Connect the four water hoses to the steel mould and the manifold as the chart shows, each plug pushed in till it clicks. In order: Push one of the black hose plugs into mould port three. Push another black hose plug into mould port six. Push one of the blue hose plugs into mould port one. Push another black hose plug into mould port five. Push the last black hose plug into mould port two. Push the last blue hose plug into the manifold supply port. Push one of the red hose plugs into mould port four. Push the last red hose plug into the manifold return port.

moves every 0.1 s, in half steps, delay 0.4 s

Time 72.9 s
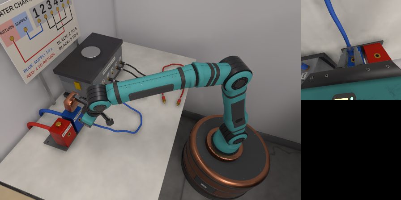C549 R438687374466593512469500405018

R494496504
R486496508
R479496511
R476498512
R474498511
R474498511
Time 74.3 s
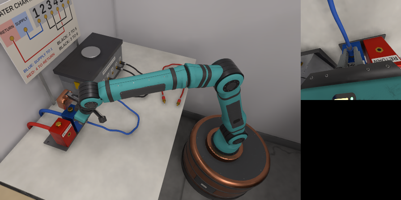C549 R431686377467594511469500405018

hold
R502496501500500500500
hold
hold
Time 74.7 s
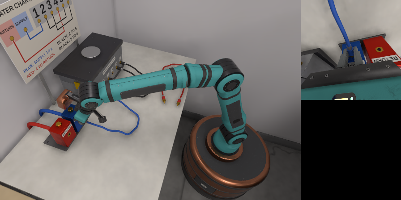C549 R431687377465593511469500405018

hold
R504496501500500500515
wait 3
R502496501
R511482500
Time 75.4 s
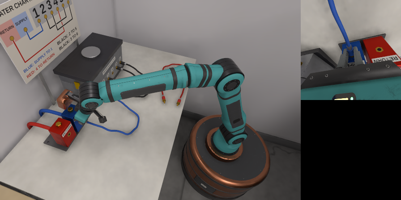C549 R431687377465593511469500405018

R523462501
R548444510500492500500
R573436522501482503500
R592444538500466504500
R607460550500454506500
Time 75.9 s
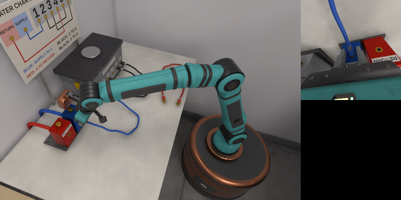C549 R432686376465593511469500405033

R612478559500444506500
R615490562501440509500
R617496563499436508500
R617498563498432510500
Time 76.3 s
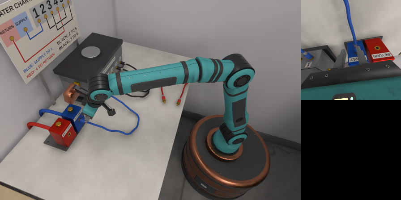C549 R442677379463593509478500403033

R618498561496428509500
R618498561496426509500
R618498561494424509500
R620500562494422509500
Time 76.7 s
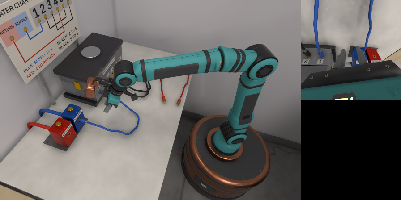C549 R460674389458591495512500401033

R620500560493422506500
R622498561493424506500
R624498562491424505500
R625498564492426503500
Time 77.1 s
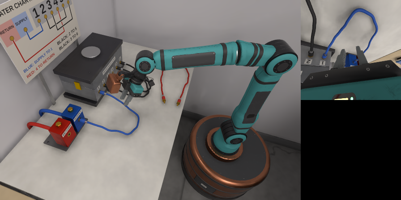C549 R480675400460588476552500414033

R625502564491428501500
R623510563491432501500
R616524560492436499500
R605542554494442500500
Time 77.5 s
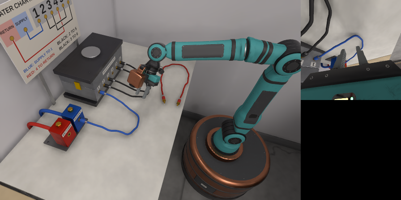C549 R500675411471585457584501445033

R582558543494452498500
R556566528497460497500
R532564517498472495500
R517554507500482496500
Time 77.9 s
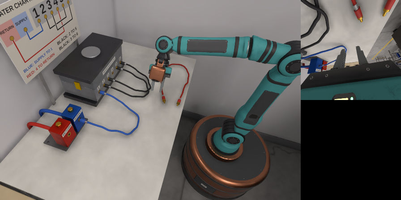C549 R520676421489582444598501482033

R507536503
hold
hold
hold
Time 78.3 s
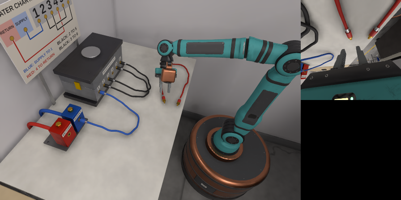C549 R531687427503580441600501507033

hold
R501504498489498500500
R501512498479498498500
R498518499468498498500
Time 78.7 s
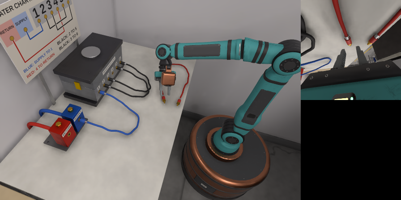C549 R532692428506580441599500510033

R498520499465500497500
R499522497467500498500
R501524498473500498500
R501528498
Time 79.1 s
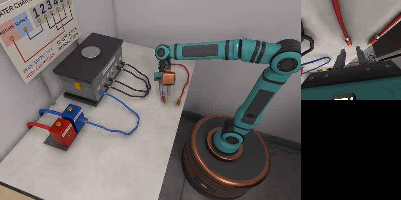C549 R532693428507576435599500511033

R503528499492500499500
R503520499
hold
hold
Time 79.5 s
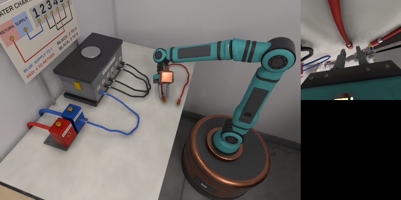C549 R531697427508563423599501511033

hold
hold
R503500499502500501467
hold
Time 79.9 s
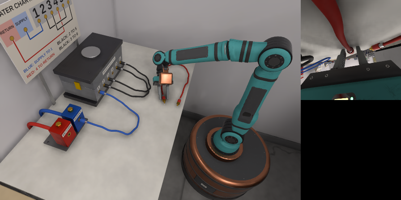C549 R531700427509561421599500511033

hold
hold
R499494497500500500500
R498474499500506500500
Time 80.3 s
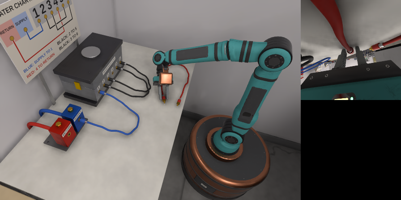C549 R532700428508561421599500511019

R496448500500514500500
R484420502500534500500
R467406507499554502500
R447410516497570501500
